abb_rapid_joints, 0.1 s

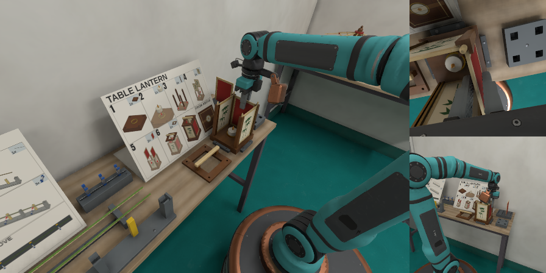R joints 11 -15 117 0 77 161, 492 -80 928, 0 0 -100, 14 -99 0, 15. Base. Camera 82 524 1372, 54 -53 -66, -66 -75 6
MoveAbsJ [10.5,-14.8,117.2,0.0,77.5,161.3], vmax, fine, tool0;
g_MoveTo 14.5;
Set_base [0.0,0.0,0.0];

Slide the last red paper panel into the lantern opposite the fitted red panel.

MoveAbsJ [10.5,-14.9,116.0,0.0,78.8,161.3], vmax, fine, tool0;
Set_base [0.0,0.1,0.0];
